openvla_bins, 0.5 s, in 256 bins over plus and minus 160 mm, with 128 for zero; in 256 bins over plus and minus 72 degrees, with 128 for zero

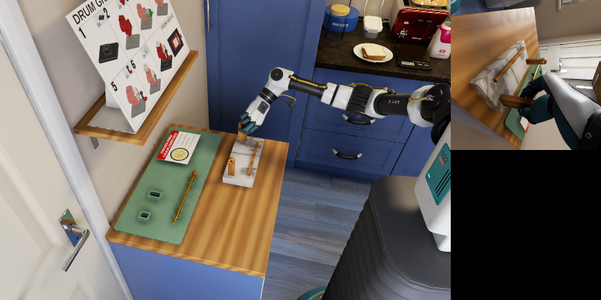R 71 -85 1360, -62 45 64, -19 70 -69, 9, tips 16 33 124, 24 58 125, 7 56 125, -10 43 56, -22 42 51. Base. Camera 979, 0 -72 -70

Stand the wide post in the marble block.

128 131 131 128 128 128 25 127 112 133 129 135 130 129 137 132 128 128 128 128 128 128 128 128 128
